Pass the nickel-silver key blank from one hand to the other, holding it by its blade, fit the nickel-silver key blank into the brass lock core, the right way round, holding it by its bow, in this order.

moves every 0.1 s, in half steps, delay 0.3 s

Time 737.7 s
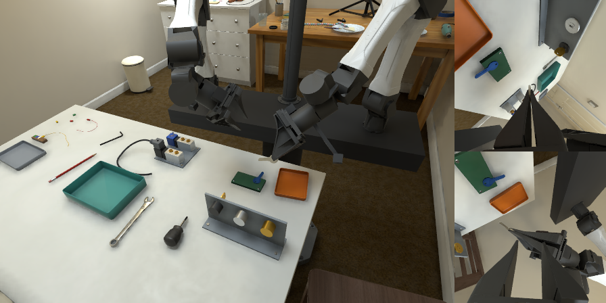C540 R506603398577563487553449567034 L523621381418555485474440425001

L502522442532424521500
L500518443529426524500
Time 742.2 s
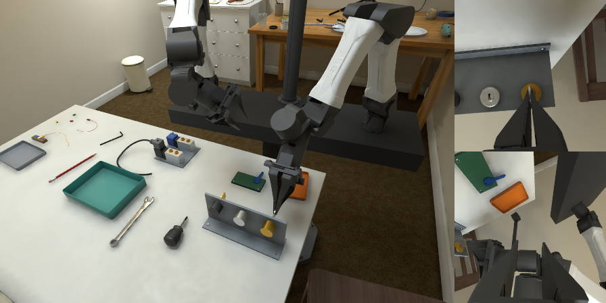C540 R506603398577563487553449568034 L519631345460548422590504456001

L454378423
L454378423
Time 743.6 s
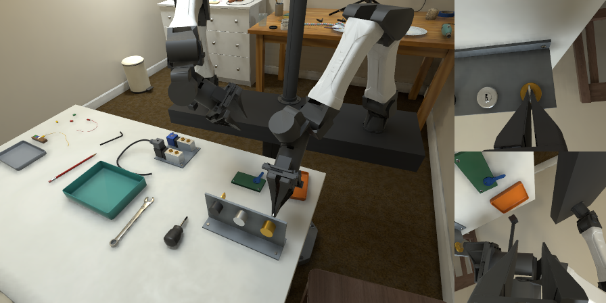C540 R506603398577563487553449568034 L518632343460550423589503455001

L489494491497500505518
hold
hold
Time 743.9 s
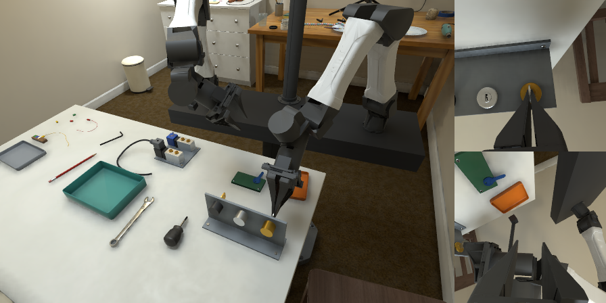C540 R506603398577563487553449568034 L518631343460550423589503455001

hold
L497494505499500503518
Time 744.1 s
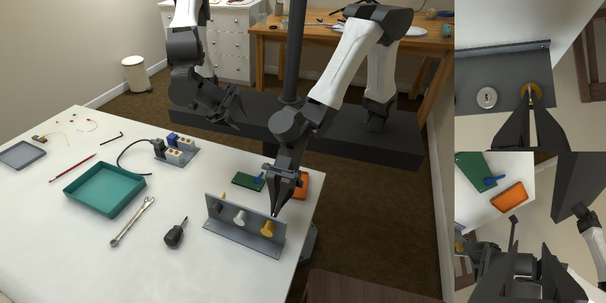C540 R506603398577563487553449568034 L518631343460550423589503455019

L510490530500500500500
L526482553
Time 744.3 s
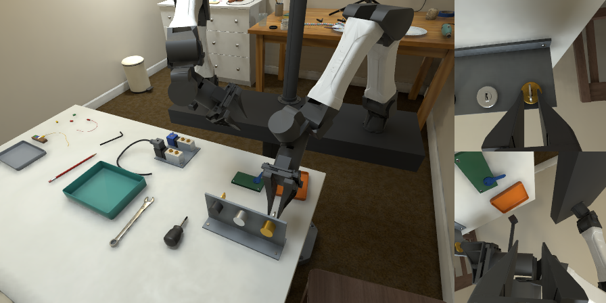C540 R506603398577563487553449568034 L518631343460550423589503455019

L533470563
L534462560
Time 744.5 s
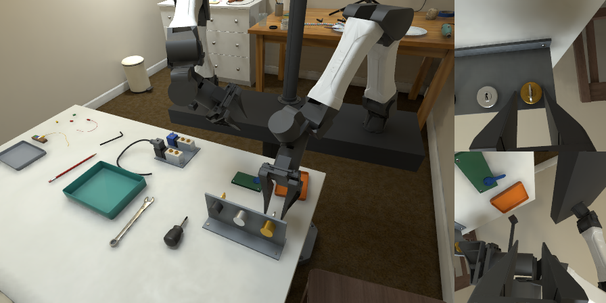C540 R506603398577563487553449568034 L518631345460550423589503455037

L537462555
L536466551
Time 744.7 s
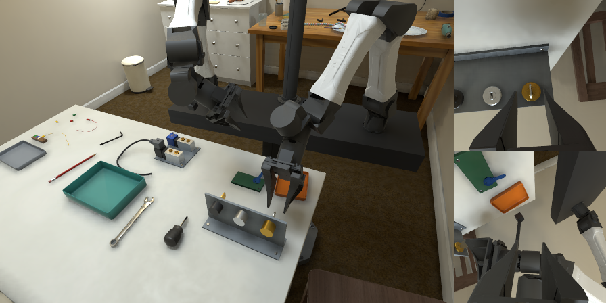C540 R506603398577563487553449568034 L521629351460551424589503455037

L530470541
L522478529
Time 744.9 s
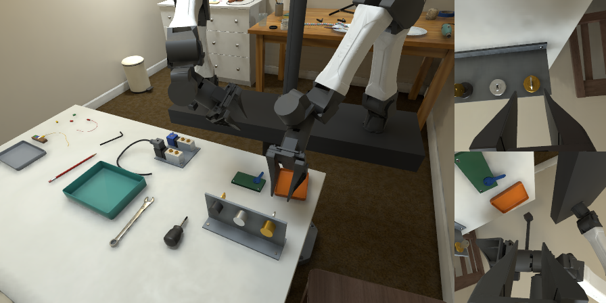C540 R506603398577563487553449568034 L524625356459550423589504455037

hold
hold
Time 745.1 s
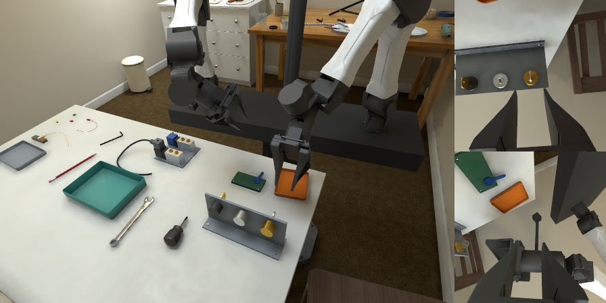C540 R506603398577563487553449568034 L527622360459550423589504455037

hold
hold
